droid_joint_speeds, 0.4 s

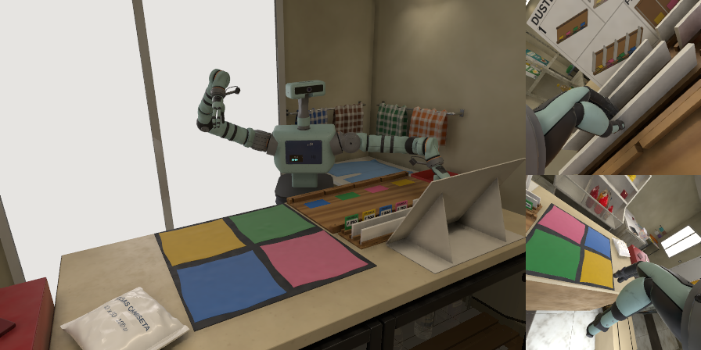R joints 107 85 -44 92 -138 135 163, 442 -332 348, 0 0 -100, 100 0 0, 81, tips 13 -10 103, 18 89 104, 3 90 105. L joints 15 87 4 96 90 -90 71, 469 561 45, 0 0 -100, -83 -56 0, 2, tips 13 -32 104, 18 -46 105, 3 -47 105. Torso joints 264. Base. Camera 1879 75 589, -94 -15 -31, -15 99 -5

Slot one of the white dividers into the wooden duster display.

[0.00, 0.00, 0.00, 0.00, 0.00, 0.00, 0.00, 0.00, 0.000, 0.000, 0.000, 0.000, 0.000, 0.000, 0.000, 0.000, 0.000, 0.01, 0.01, 0.00, 0.00, 0.02, -0.01, 0.00, 1.00, 0.000, -0.003, -0.003, 0.000, 0.004, -0.002, 0.001, 0.002, -0.003, 0.000, 0.000, 0.000, 0.000]
